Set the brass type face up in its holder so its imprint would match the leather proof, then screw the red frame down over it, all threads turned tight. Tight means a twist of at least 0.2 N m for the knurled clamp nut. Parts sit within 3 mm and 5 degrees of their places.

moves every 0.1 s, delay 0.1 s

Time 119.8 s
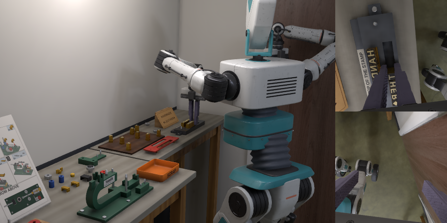C514 R630601807500600500582500558128e700547785 L533652800500600500589500455014e498567736

hold
hold
hold
L500500500
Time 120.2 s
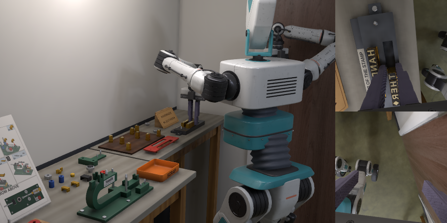C514 R630601807500600500582500558128e700547785 L533652800500600500589500455019e498567736

L501496500
L501488500
L498482498500499500505
L495478495500497500500
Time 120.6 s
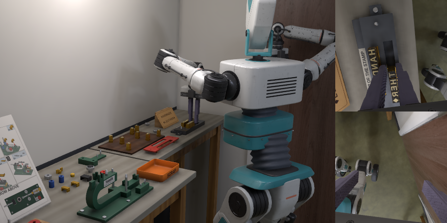C514 R630601807500600500582500558128e700547785 L533650800500600500589500455019e498566735

L486481488500494500500
L475491478500489500500
L465499469500484500500
L459501464500481500500e470491461
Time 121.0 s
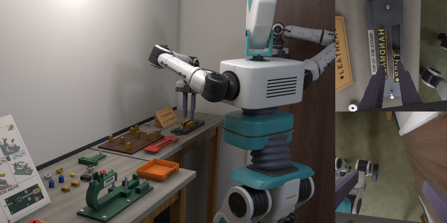C514 R630601807500600500582500558128e700547785 L525643792500600501594500467024e492561729

L457500462500480500500e472492458
L456500461499480500500e474496456
L456501461499480500500e477499455
L456501461499480500500e481501455
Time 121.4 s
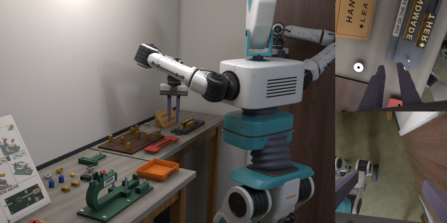C514 R630601807500600500582500558128e700547785 L505643775500600501600500498024e479558709

L456501461499481500500e484503453
L456500461499481500500e487504453
L456500461499480500500e490506454
L456501461499480500500e494507456
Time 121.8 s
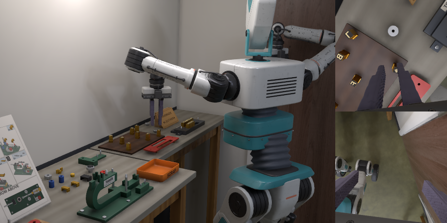C514 R630601807500600500582500558128e700547785 L486643757500600501596500528024e471559688

L456501461499480501500
L456500461499480501500
L458500463500481500500
L460501465500482500500e501519468
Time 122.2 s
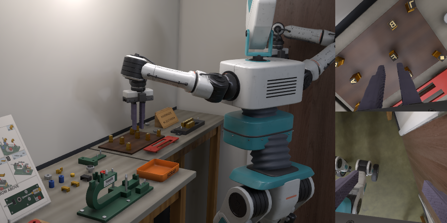C514 R630601807500600500582500558128e700547785 L466644740500600501583499556024e470564667

L466501470499484501500e502515475
L473502476499488501500
L483503485499493501500
L492506493499497500500
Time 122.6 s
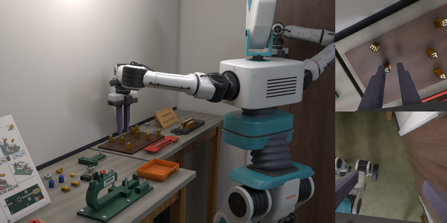C514 R630601807500600500582500558128e700547785 L453644728500600501570499572024e471570655

L497507499500499500500
hold
hold
L501500500
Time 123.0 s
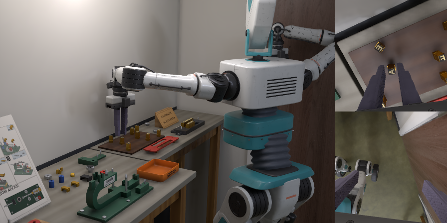C514 R630601807500600500582500558128e700547785 L451646727500600500567500574024e471571654

hold
L500503500
L500510500
L500514500
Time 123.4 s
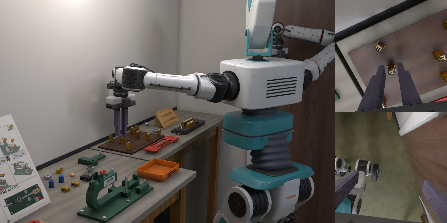C514 R630601807500600500582500558128e700547785 L451647727500600500567500574024e471571654

L500514500
L500510500499500500476
hold
hold
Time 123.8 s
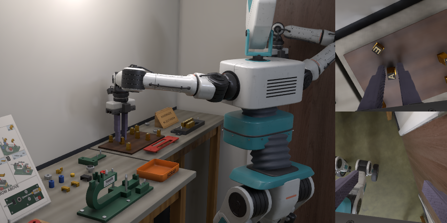C514 R630601807500600500582500558128e700547785 L451653727500600499567500574024e470572655

hold
hold
L500500500
L500496500
L500488500
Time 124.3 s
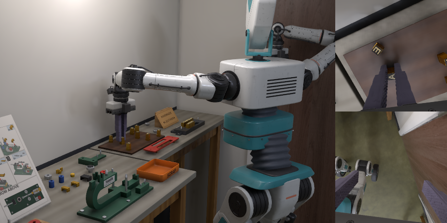C514 R630601807500600500582500558128e700547785 L451653727500600499567500574014e470572655

L500478501
L502469502500501500500
L509472508500504500500
L521485519500509500500e499487512
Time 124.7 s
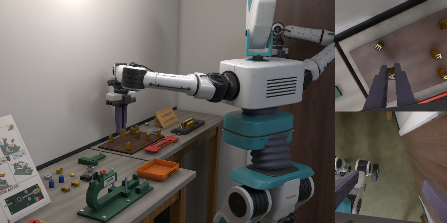C514 R630601807500600500582500558128e700547785 L452644727500600500568500574014e471571655

L532495529500514500500
L540498537500518500500
L545500541500520500500
L547500542500521500500
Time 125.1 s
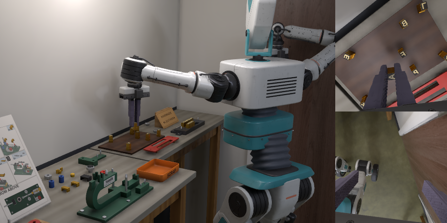C514 R630601807500600500582500558128e700547785 L467639741499600499583501555014e469565665

L547500543501521499500e503488546
L546500543501520499500e507488548
L546500542501520499500e510492550
L546500542501521499500e513495550
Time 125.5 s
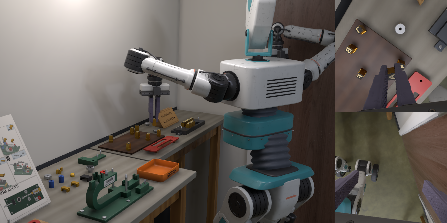C514 R630601807500600500582500558128e700547785 L488640760499600499597501526014e471560686

L546500542501521500500
L546500542500520500500
L547500543500520499500
L546500543501520499500
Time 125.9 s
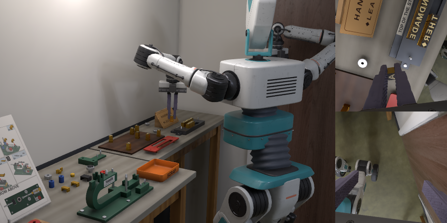C514 R630601807500600500582500558128e700547785 L509640779500600499600500494014e478559709

L544500541501520500500
L542500539501519500500
L537500534501516500500
L529501527501513500500
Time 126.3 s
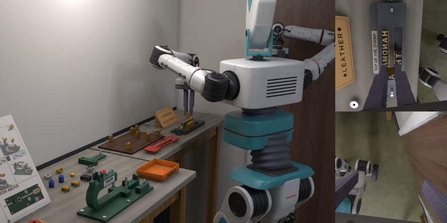C514 R630601807500600500582500558128e700547785 L529640797500600499593500464014e493562730

L518503518501509500500
L507508508501504500500
L501511502e501502501
L500513500
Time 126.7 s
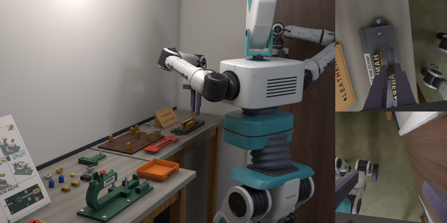C514 R630601807500600500582500558128e700547785 L536642804500600500589500454014e501565738

L500513500
L500513500
L499509500
hold
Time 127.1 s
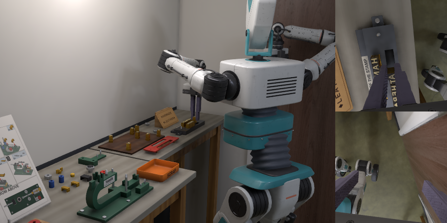C514 R630601807500600500582500558128e700547785 L536648804500600500589500454014e502567738

L500500500
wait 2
L500500499
L500502499
L500505499
L500507499
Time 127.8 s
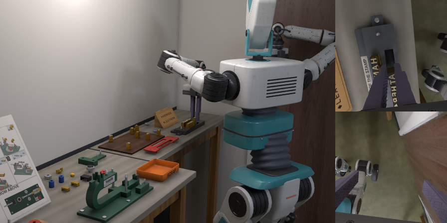C514 R630601807500600500582500558128e700547785 L535649804500600500589500454014e501567738

L499508498
L498507496
L498504497
hold
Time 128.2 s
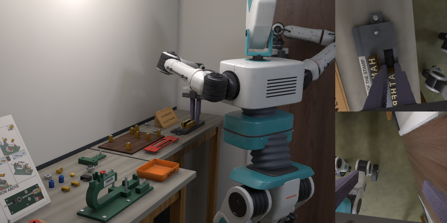C514 R630601807500600500582500558128e700547785 L535652803500600500589500454014e500569738

hold
L500501500500500500510
L500501500500500500505
hold
hold
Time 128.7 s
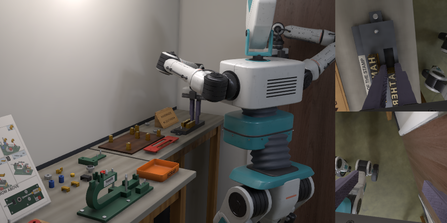C514 R630601807500600500582500558128e700547785 L535652802500600500589500455023e500569738

hold
hold
L500498500
L500492500
L499484499500500500508
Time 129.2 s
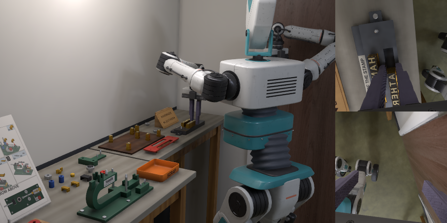C514 R630601807500600500582500558128e700547785 L535652802500600500589500455019e500569738

L495479496
L489479492500499500500
L475487483501496501500
L463496473501494502500
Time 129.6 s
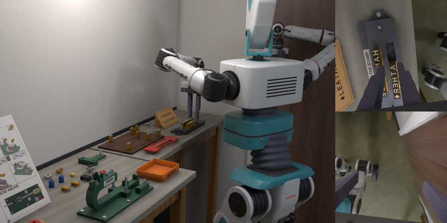C514 R630601807500600500582500558128e700547785 L532644801500600500589500455027e498564735

L455499467500493502500
L451500465500493502500e469493460
L450500464500492502500e472493457
L450500464500492502500
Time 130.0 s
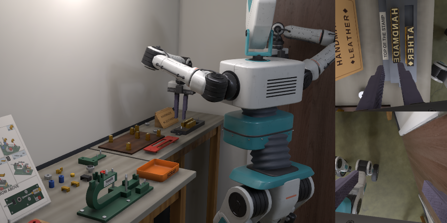C514 R630601807500600500582500558128e700547785 L513643787497600502593504464027e484561719

L450500464500493502500
L450500464500493503500
L450501464500492503500
L450500464500492503500
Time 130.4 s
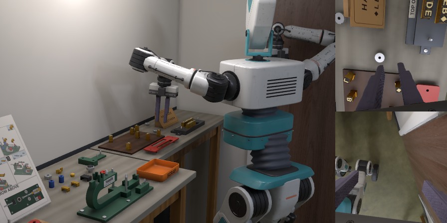C514 R630601807500600500582500558128e700547785 L491643771493600502597507476027e473561699

L450500464500493503500e492502458
L450500464500493502500
L450500464499492502500
L450500464499492503500
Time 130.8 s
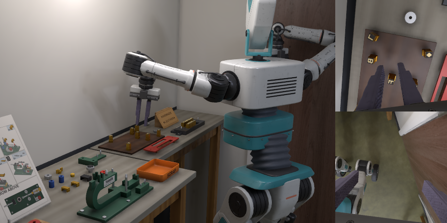C514 R630601807500600500582500558128e700547785 L469643754490599503599511487027e469563679

L452500465500493503500
L455500467500493503500
L464500473499494503500e502503482
L473501481499496502500
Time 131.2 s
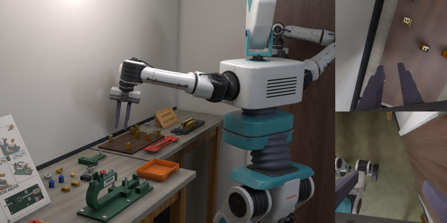C514 R630601807500600500582500558128e700547785 L450643740487599501599513497027e469568664

L484505490
L494508496
L499506499
L500502500
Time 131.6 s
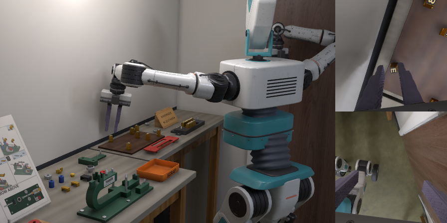C514 R630601807500600500582500558128e700547785 L439645733485599500599515502027e469569661

hold
hold
L500504500500499500500
L500509500
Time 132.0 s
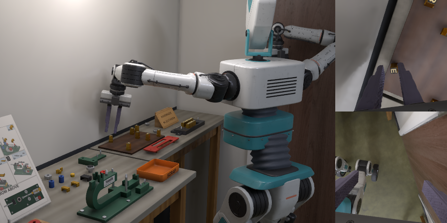C514 R630601807500600500582500558128e700547785 L439646733484599500599516502027e469569661

L500512500
L500513500
L500512500
L500509500500499500473
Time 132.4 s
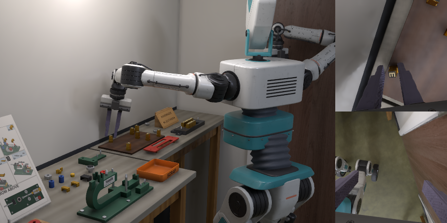C514 R630601807500600500582500558128e700547785 L439651733484599499599516503027e469571662

L500504500
hold
hold
hold
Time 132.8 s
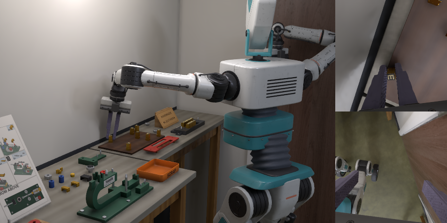C514 R630601807500600500582500558128e700547785 L439653733484599499599516504017e469571662

hold
L500499500
L500492500
L500484500
L501474501
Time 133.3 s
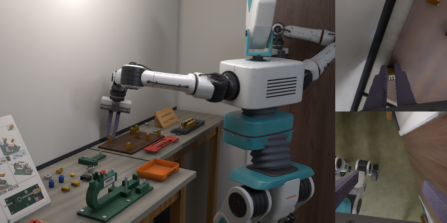C514 R630601807500600500582500558128e700547785 L439651733484599499599516504014e469571662

L504469503500501500500
L514478510500502499500
L526489519500504499500e500488514
L536496529500506499500
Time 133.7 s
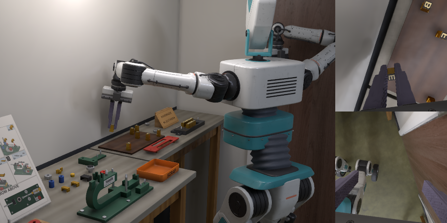C514 R630601807500600500582500558128e700547785 L441641734485599500599515503014e469568662

L545499535500507498500
L549501536500507497500
L549501536500507497500
L548500537500507497500e504491538
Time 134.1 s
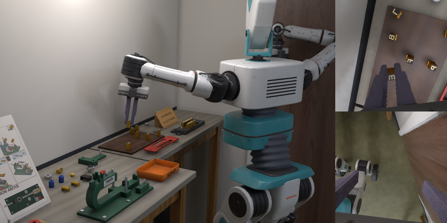C514 R630601807500600500582500558128e700547785 L461640749487599501599513492014e469564674

L548500537500507497500e507490541
L548500537500507497500e510492543
L548500536500507498500
L548500536500508498500
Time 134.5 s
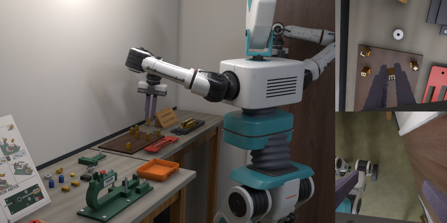C514 R630601807500600500582500558128e700547785 L482640766491600501598509482014e472560693

L548500536500508497500
L548500536500507497500
L549500537500507498500
L548500537500507498500e529501541
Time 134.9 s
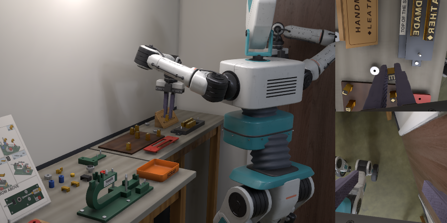C514 R630601807500600500582500558128e700547785 L504640782495600501595505470014e480560713

L548500536500507497500e531502538
L545500534500507498500
L542500532500507498500
L534501526500505498500
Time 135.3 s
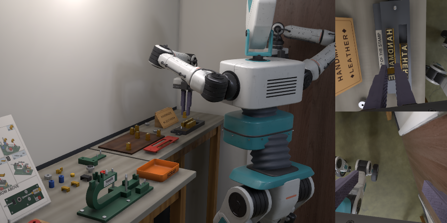C514 R630601807500600500582500558128e700547785 L525640798498600500592502460014e495561731

L525503518501503499500
L514506510501502499500
L504509504
L500512501
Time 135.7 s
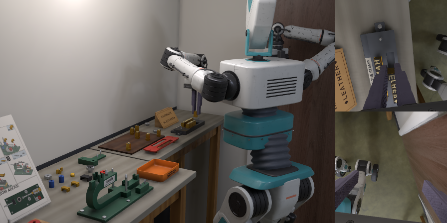C514 R630601807500600500582500558128e700547785 L537641807500600500589500455014e505565740

L500514500
L500513500
L500511500
hold
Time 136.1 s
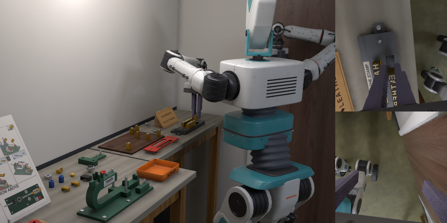C514 R630601807500600500582500558128e700547785 L537647807500600500589500455014e504568740

L499502499
L499500500
hold
hold
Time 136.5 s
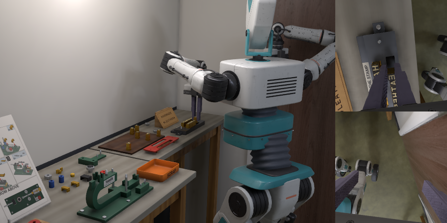C514 R630601807500600500582500558128e700547785 L537649807500600500589500455014e504568740

L501500499
L501501499500501501500
L500504500
L500507500
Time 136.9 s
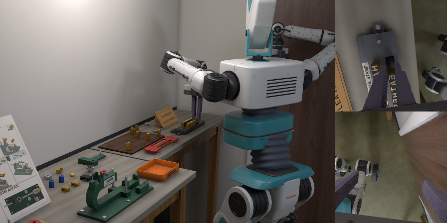C514 R630601807500600500582500558128e700547785 L537649807500600500589500454014e504568740

L499508498
L498507496
L498504497
hold
